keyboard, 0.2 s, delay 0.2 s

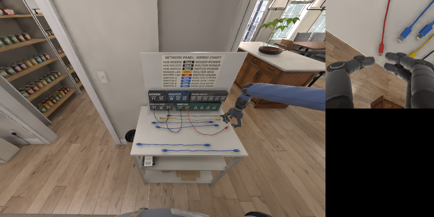R 591 750 621, 7 100 3, -55 1 83, 22, tips 0 -23 158, 15 22 160, -15 22 160. Base. Head 0 42. Camera 808, 0 67 74, 100 1 0

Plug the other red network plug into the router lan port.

> a5 f16 s4
